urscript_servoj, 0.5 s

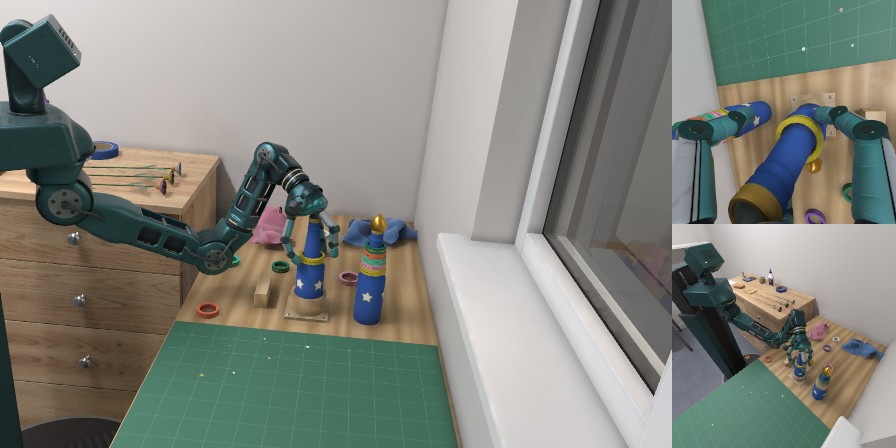R joints 11 56 101 -56 -103 -158, 555 -238 158, 11 -40 -91, -25 88 -41, 80, tips 0 -48 153, 42 25 153, -42 24 153. Torso joints 382. Base. Camera -141 -1241 759, 54 74 -40, 82 -56 9
servoj([0.1944, 0.9718, 1.7576, -0.9700, -1.8038, -2.7654])
rq_move(116)
set_thumb([0.000, -0.048, 0.153])
set_index([0.042, 0.025, 0.153])
set_middle([-0.042, 0.024, 0.153])
set_torso([0.382])
set_base([0.000, 0.000, 0.0000])

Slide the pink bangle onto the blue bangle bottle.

servoj([0.1948, 1.0836, 1.7188, -0.9856, -1.8439, -2.8276])
rq_move(117)
set_base([0.000, 0.000, 0.0001])
